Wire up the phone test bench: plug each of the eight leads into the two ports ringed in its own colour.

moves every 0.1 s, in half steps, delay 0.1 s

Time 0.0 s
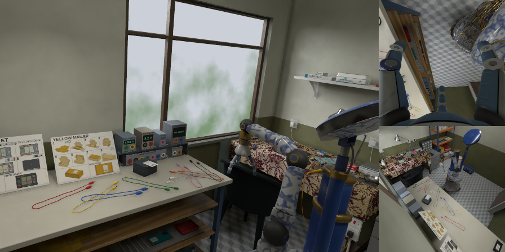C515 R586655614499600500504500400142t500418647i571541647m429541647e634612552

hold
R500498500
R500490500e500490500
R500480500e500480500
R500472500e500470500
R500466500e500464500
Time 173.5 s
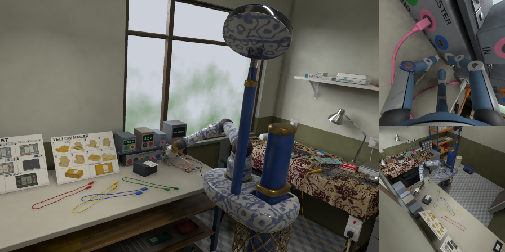C515 R472694743455562564553461575025t500480647i519511647m483510647e570616695

R490518507t500501500i498499500m500499500
R494518503
R499516501m498501501
R500514503t500499500
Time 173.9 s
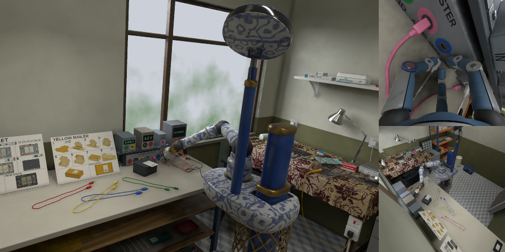C515 R470698744457562565555461574020t500482647i516510646m485509646e567620694

R500508503
R500504500
hold
hold
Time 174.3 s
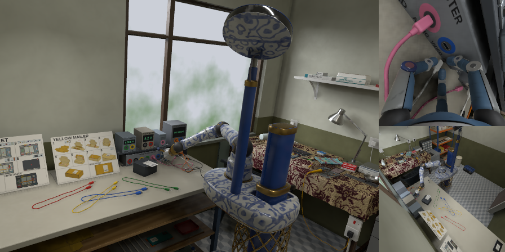C515 R469700745457562565555461574021t500482646i517510647m484510647e566621694

R500502500500502500500t500504500i496497500m504497500
hold
R501500501500500500500t500504501i496497500m504497500
Rt500499501i495498500m500499500
Ri495498500
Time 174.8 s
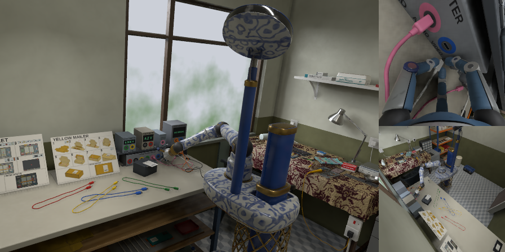C515 R470700745457562566555461573014t500485647i513507647m487508647e566621694

Ri495498500
Ri495497500
Rt500499500i495497500
Rt500502499i499499499m502499499
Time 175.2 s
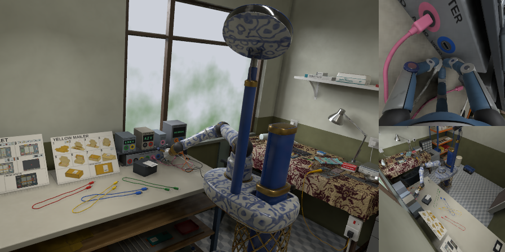C515 R470700745457562566555461573011t500485647i508505647m486508647e566621694

Rt500505498i496497497m506496497
hold
hold
hold
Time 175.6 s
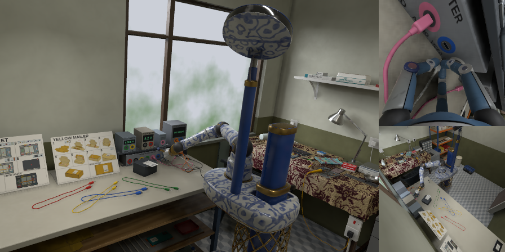C515 R470700745457562566555461573006t500486646i504502645m488508646e566621694

Rm505495497
Rt500504498i499500499
hold
R504500493i499499499
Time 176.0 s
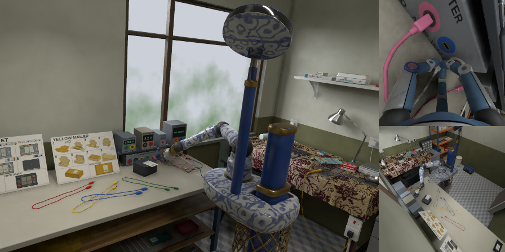C515 R470700745457562566555461573005t500486646i503501644m488508646e566621694

R510498482i499499499m505494497e517502503
R517498472t500505498
R520498469i498499499
R521498467
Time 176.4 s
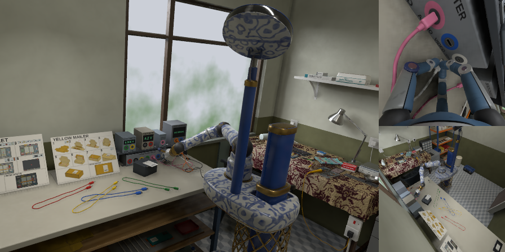C515 R472700741457562566555461573005t500486646i502501644m488508646e569621695

R523498466m507495497
R521500465t500506497m507494496
R521500465i497499498
R520498469i497498498m507494496e516500501
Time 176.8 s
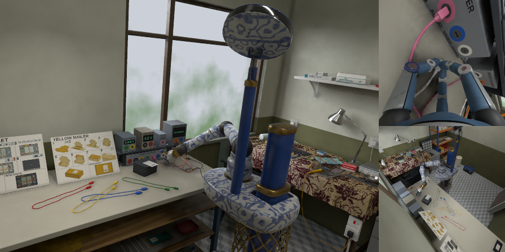C515 R476700735457562566555461573004t500486646i502501644m489508646e573620695

R518498473e516500501
R513498482t500506497e513500501
R507498490
hold
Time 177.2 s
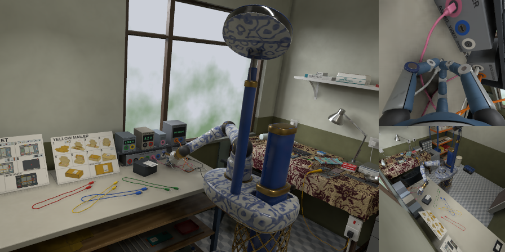C515 R480700728457562566555461573004t500487646i502501643m489509646e576620696

hold
hold
Rt500505498i499499499m506494496
Rt500500499i506503501m501497498
Rt500495500i513508503m495500500
